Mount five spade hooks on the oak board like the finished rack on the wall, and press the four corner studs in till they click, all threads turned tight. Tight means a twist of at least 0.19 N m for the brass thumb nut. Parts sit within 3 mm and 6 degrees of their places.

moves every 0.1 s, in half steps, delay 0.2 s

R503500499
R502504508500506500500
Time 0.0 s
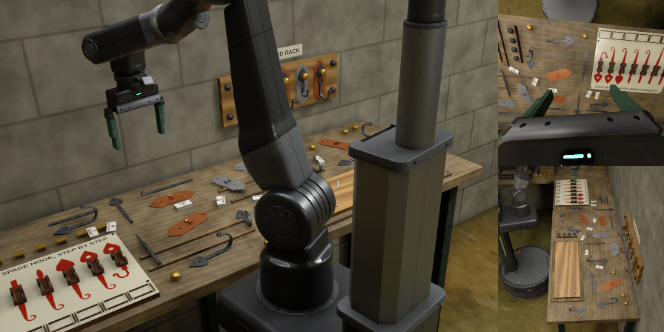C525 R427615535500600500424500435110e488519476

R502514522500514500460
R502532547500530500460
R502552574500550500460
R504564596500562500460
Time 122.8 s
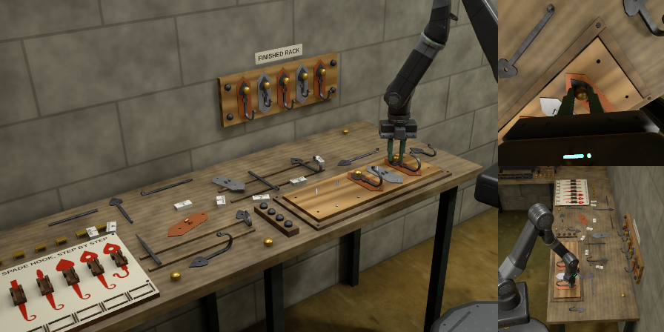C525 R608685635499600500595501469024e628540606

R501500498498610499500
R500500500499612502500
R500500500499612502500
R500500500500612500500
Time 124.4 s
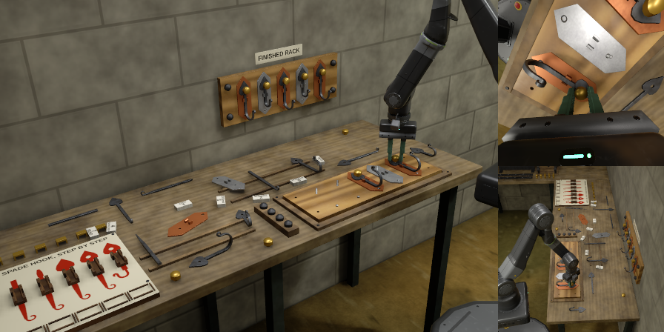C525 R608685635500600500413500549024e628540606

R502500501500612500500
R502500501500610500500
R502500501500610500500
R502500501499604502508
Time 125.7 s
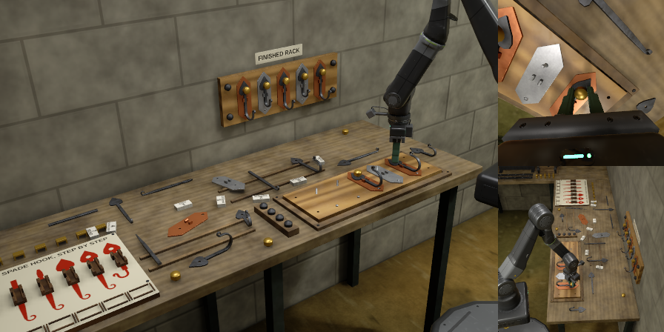C525 R608685635499600500527500596032e628540606

R501498498500492500500
R502498496500450500500
R501498498502406501500
R503498499502384501500
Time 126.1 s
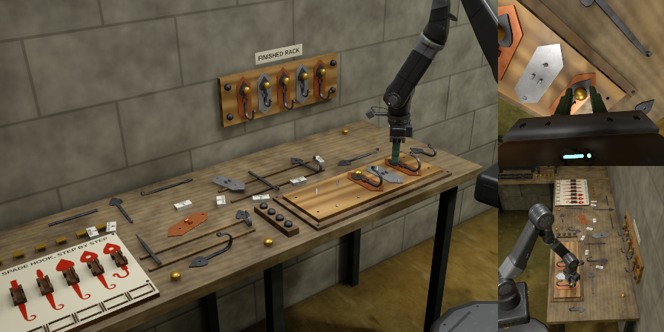C525 R608685635499600500512500599032e628540606

R503498499500380500500
R503500499500380500500
R503500499500380500500
R503498499502380501500
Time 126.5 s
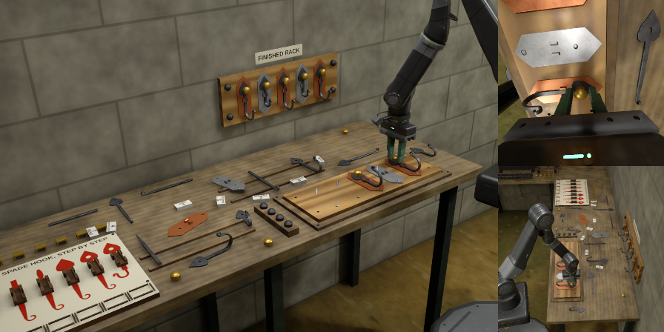C525 R608685635499600500431500573032e628540606

R500498500502380501500
R501498498501380498500
R503500499501380498500
R503500499502380501500
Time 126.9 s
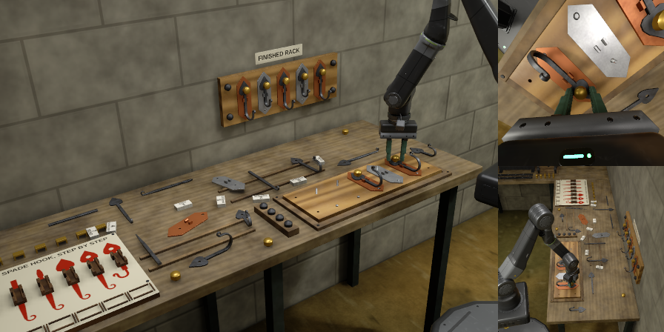C525 R608685635500600500400500492032e628540606

R503498499500382500500
R501498498500382500500
R500498500500380500500
R502500501502380501500
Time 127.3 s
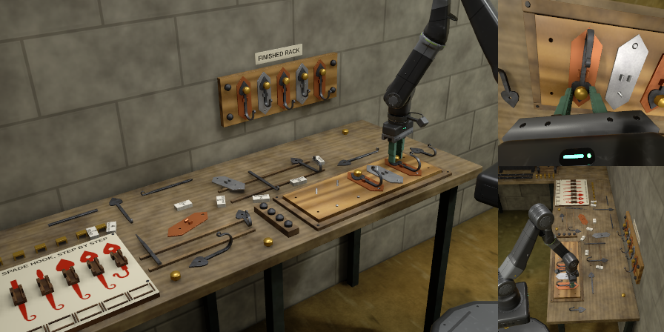C525 R608685635499600500444500417032e628540606

R503500499502380501500
R503498499502380501500
R501498498500380500500
R501498498501380498500
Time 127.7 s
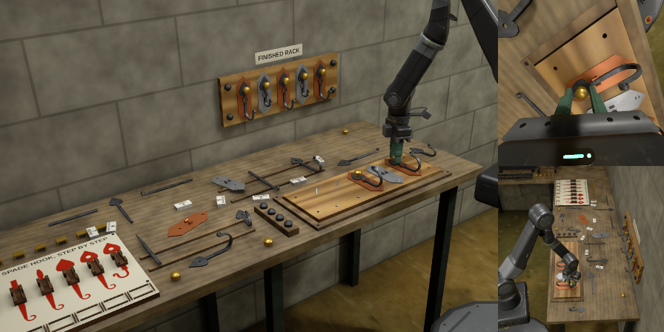C525 R608685635499600500530500405032e628540606

R503498499503380499500
R503498499502380501500
R503500499500380500500
R501500498500380500500
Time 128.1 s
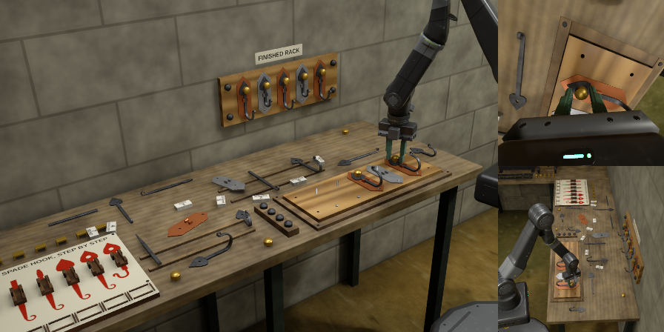C525 R608685635499600500593501464032e628540606

R501498498500380500500
R502498501502380501500
R502498501502388501489
R503500499500430500500
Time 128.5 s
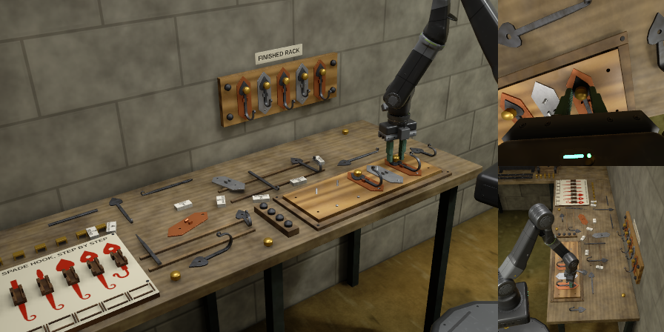C525 R608685635500600500586500551032e627540606

hold
hold
hold
hold
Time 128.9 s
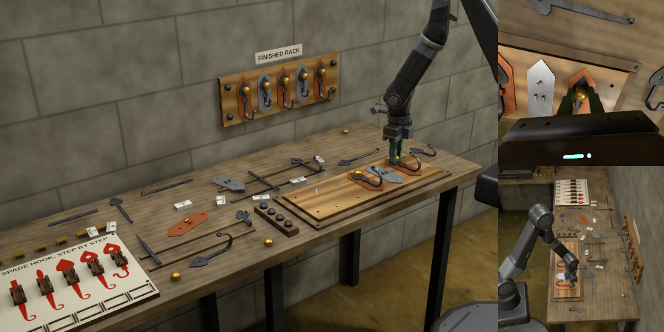C525 R608685635500600500567500574024e627540606

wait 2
R501498498500550500500
R501498498500598500500
R501498498499618502500
R501498498499620502500
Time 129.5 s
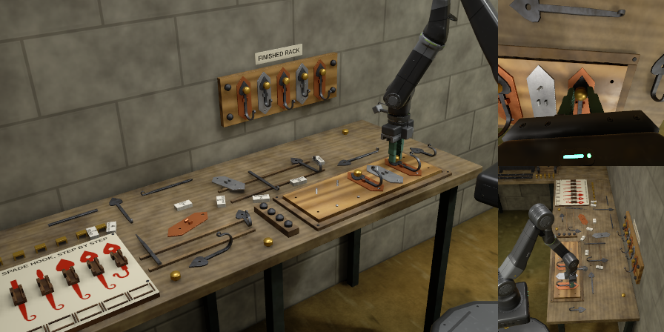C525 R608685635500600500589500546024e627540606

R501498498500620500500
R501498498500620500500
R501498498499620502500
R501498498499620502500
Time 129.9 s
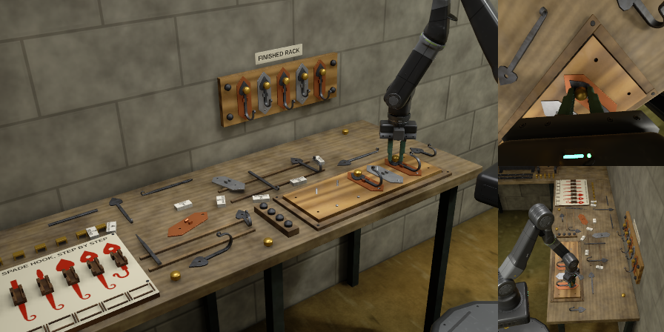C525 R608685635500600500592501460024e627540606

R501498498497620501500
R500498500497620501500
R500498500500620500500
R500498500500620500500
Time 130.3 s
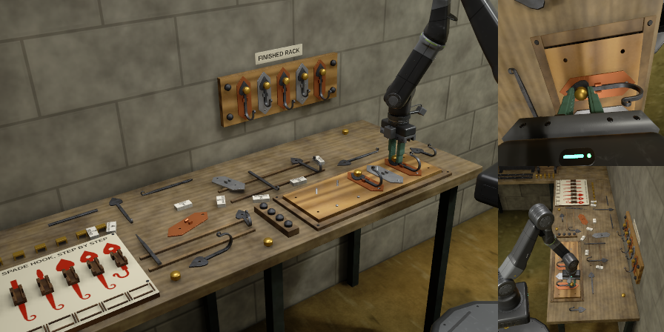C525 R608685635499600500526500403024e627540606

R500498500499620502500
R500498500499620502500
R500498500500620500500
R500498500500618500500
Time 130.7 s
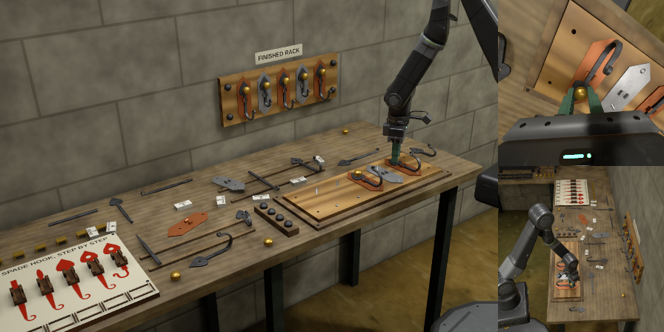C525 R608685635499600500440500420024e627540606

R500498500499618502500
R500498500499620502500
R500498500499620502500
R500498500499620502500
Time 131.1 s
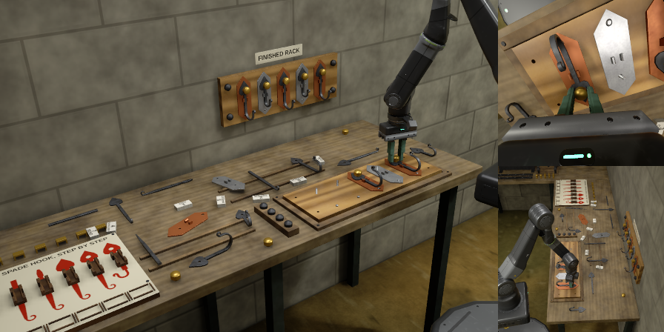C525 R608685635500600500400500496024e627540606

R502498501499620502500
R502498501500620500500
R502498501500620500500
R502500501499620502500
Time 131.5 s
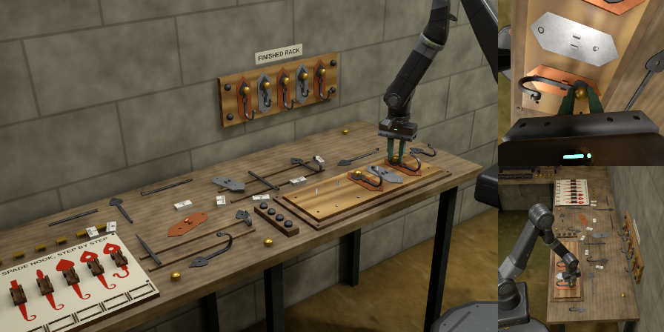C525 R608685635500600500434500575024e627541606

R502500501499620502500
R502500501500612500508
R502498501500570500500
hold
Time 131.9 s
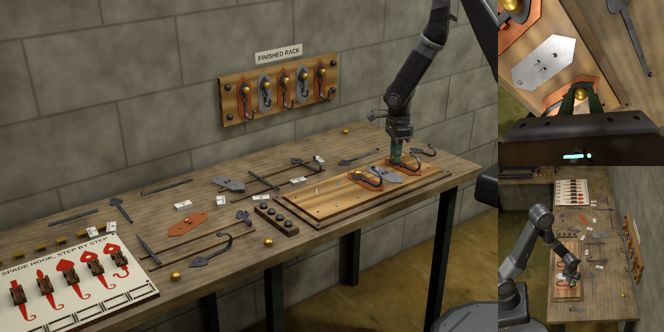C525 R608685635499600500516500599024e627541606

R503498499500504500500
R503500499
hold
R501498498500490500500
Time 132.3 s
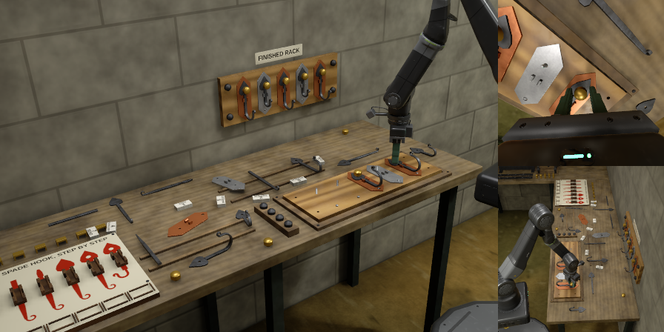C525 R608685635499600500527500596032e627541606

R501498498500450500500
R503498499502406501500
R503500499502384501500
R503498499500380500500
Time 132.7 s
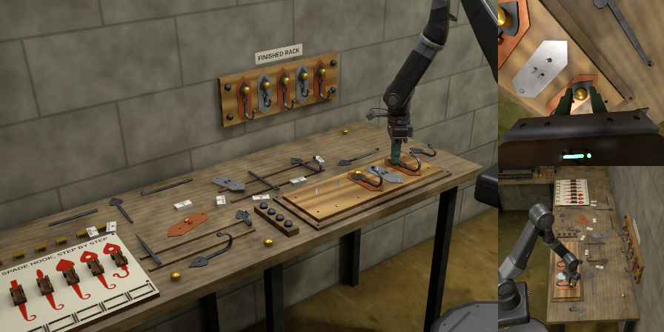C525 R608685635499600500491500600032e627541606

R501498498500380500500
R501498498500380500500
R503500499502380501500
R502500501502380501500
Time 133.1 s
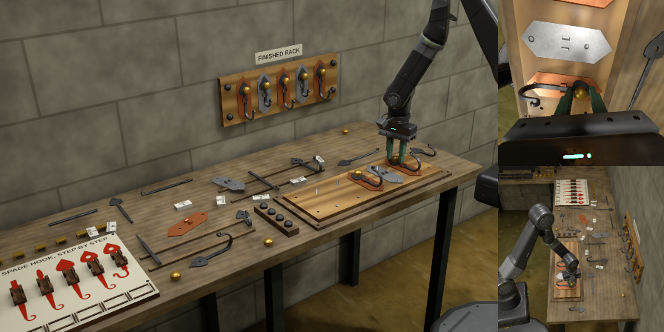C525 R608685635499600500417500555032e627540606

R503498499500380500500
R501498498501380498500
R503498499502380501500
R503500499502382501500
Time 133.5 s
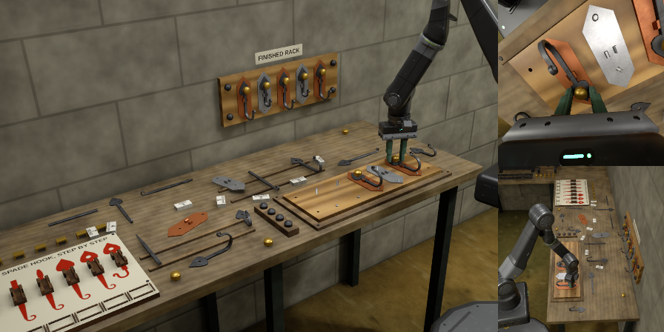C525 R608685635499600500405499469032e627541606

R503498499500382500500
R501498498501380498500
R500498500502380501500
R503500499502380501500
